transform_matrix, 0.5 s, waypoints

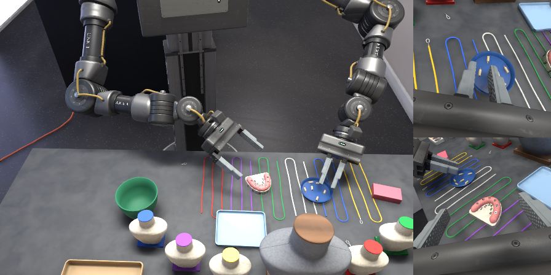R 591 69 77, 62 66 -43, 73 -68 0, 110. L 673 270 35, 63 -51 -59, -63 -78 0, 20. Camera 1187 -133 759, -71 11 -69, 17 99 -2
right matrix: 0.296 0.729 0.617 0.591 0.315 -0.684 0.658 0.069 0.902 -0.001 -0.432 0.077; gripper: 0.110
left matrix: 0.460 -0.626 0.630 0.673 -0.368 -0.780 -0.506 0.270 0.808 0.001 -0.589 0.035; gripper: 0.020

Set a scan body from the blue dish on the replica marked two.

left matrix: 0.456 -0.632 0.626 0.678 -0.371 -0.775 -0.512 0.265 0.808 0.001 -0.589 0.024; gripper: 0.010
